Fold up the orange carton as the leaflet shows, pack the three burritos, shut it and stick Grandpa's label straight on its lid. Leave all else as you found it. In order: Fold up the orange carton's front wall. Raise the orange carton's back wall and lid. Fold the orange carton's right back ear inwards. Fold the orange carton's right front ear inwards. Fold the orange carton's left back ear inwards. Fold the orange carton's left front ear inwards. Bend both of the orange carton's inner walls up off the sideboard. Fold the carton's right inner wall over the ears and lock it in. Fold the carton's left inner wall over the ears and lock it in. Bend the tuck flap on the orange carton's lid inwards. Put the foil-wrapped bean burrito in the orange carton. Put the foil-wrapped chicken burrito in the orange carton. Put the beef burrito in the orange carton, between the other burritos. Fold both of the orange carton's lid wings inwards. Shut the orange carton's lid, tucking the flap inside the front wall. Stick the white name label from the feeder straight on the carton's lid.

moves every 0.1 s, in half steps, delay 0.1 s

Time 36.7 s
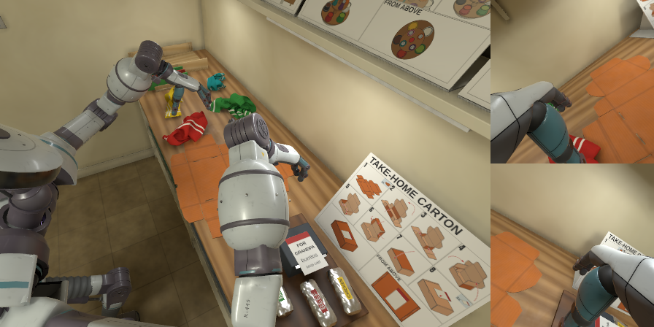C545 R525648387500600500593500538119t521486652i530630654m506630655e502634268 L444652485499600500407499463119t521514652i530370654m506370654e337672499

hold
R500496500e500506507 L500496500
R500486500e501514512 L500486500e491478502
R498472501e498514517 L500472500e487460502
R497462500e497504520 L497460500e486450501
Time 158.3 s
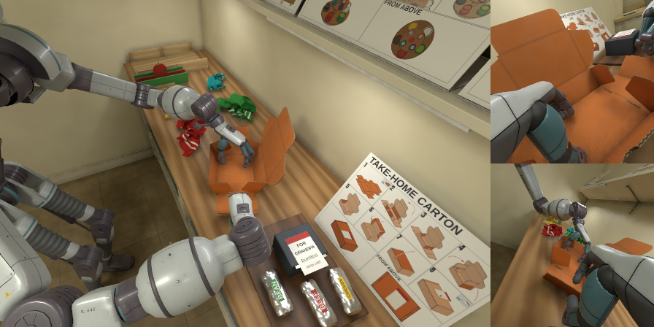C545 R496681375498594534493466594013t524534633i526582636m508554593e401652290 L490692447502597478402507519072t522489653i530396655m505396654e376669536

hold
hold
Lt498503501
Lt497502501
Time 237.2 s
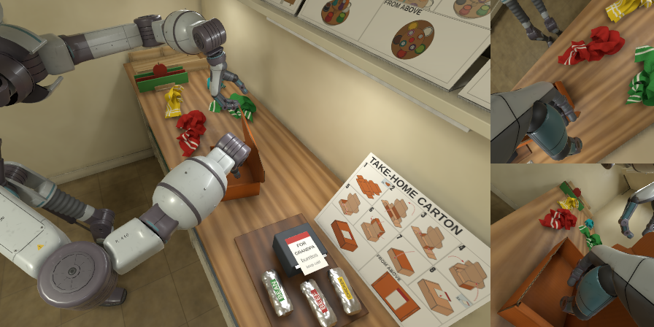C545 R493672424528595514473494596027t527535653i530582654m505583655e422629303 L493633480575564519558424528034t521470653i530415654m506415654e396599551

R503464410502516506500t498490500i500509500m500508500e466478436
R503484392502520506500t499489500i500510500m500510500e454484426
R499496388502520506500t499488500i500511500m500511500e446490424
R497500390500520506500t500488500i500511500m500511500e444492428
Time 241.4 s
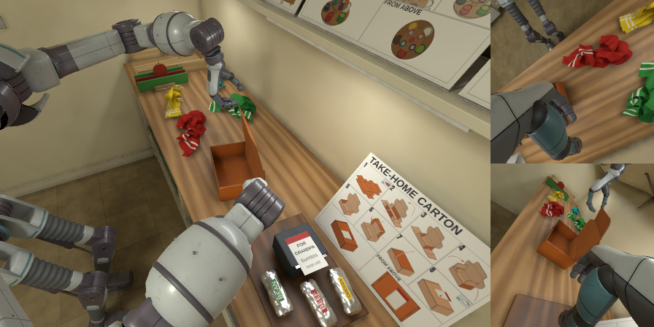C545 R512661367521597510491492599072t521512653i530604654m506604655e433618252 L490632481570564532553424538034t521470653i530415654m506415654e382599533

hold
hold
hold
hold
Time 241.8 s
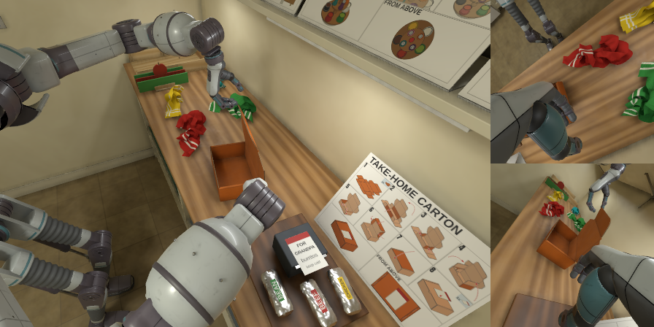C545 R512661367521597510491492599072t521512653i530604654m506604655e433618252 L490632481570564532553424537034t521470653i530415654m506415654e382599533

E496500
E485501
E476502
E477502
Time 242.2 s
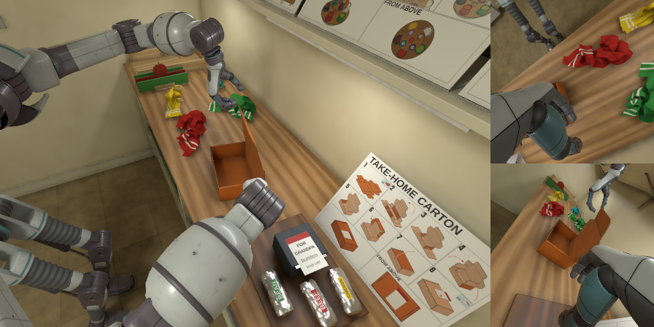C545 R512661367521597510491492599072t521512653i530604654m506604655e433618252 L490632481570564532553424537034t521470653i530415654m506415654e382599533

hold
hold
hold
hold
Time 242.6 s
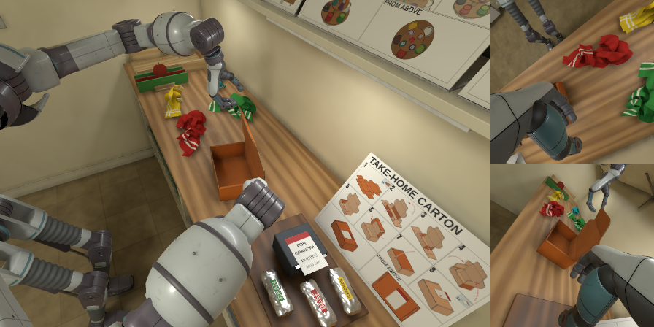C545 R512661367521597510491492599072t521512653i530604654m506604655e433618252 L490632481570564532553424537034t521470653i530415654m506415654e382599533

hold
hold
R504500480500516502500 L500504502487502507500t500499500m500501500
R509500461500532502500 L498508504473504516500t501497500
R512500451500538502500 L497510506466504519500t501493499i500503500m500502500
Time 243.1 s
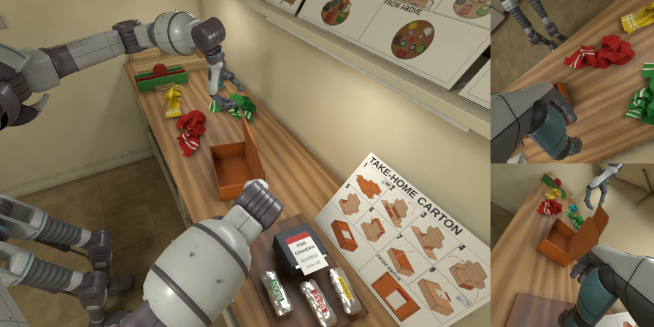C545 R513662364521598508499492600072t521512653i530604654m505604655e432618251 L490633481568568527556428541034t521469653i530415654m506415654e381599534

R510500453500538504500 L497510506466504519500t500499500i500501500m500500501
R512502451498538504500 L499512506466504517500m500499500
R512502453498538502500 L499514508466504517500m500499500
R512502453500538502500 L499514508466504519500t500502500
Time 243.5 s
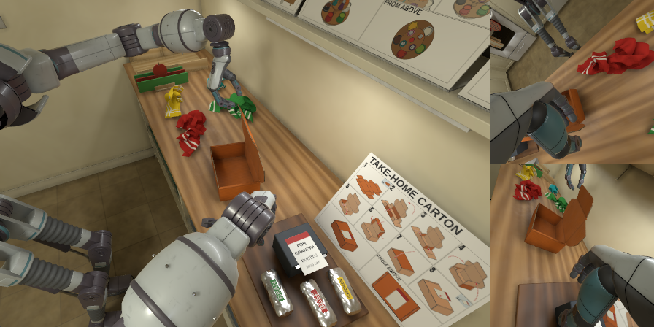C545 R515662354519598501526493596072t521512653i530604654m505604655e426615244 L489636481558581507566448555031t521467653i530416654m506416655e381603534

R510500453500540502500e474484474 L499514506466504519500
R512500453498540502500e480482478 L499514506468504519500
R512500451498538502500 L499514506468504517500
R512502453500538504500 L499516506468504517500e511518491
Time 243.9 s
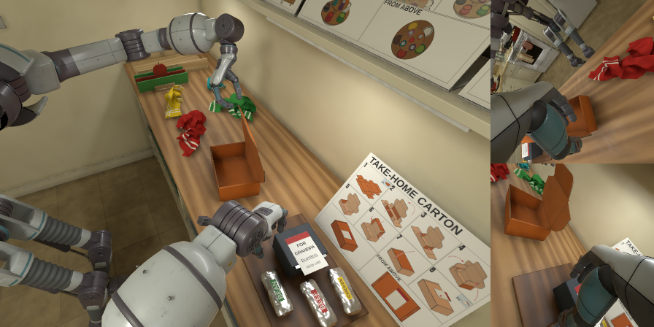C545 R517662344517598496553495585072t521512653i530604654m505604655e421612239 L488639482546587485573472563032t521468653i530416654m506415655e382607533

R514500451500538504500 L499514506468504517500
R512500453498538504500 L500508504481502512500
R512502453498538502500
R512498451498538502500 L500500498500500500500
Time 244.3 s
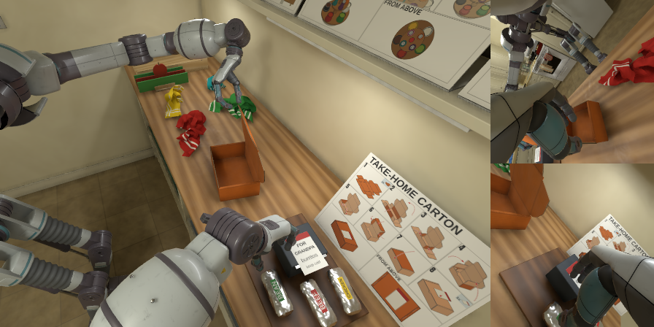C545 R520662334512599491574497567072t521512653i530604654m505604655e418611236 L487641482537588468576492564032t521468653i530416654m506415655e384611531

R510500449498538502500
R512500451498538502500
R512502457498536502500
R508500475498522502500
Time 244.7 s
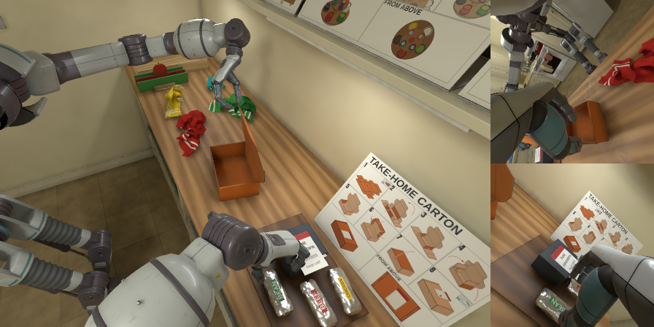C545 R522662323507599488590499544072t521512653i530604654m505604655e416610234 L487641482537587468576491564032t521468653i530416654m506415655e384611530

R503500490
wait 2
R500500502500500500500
hold
R500518498498500500500 L500500500
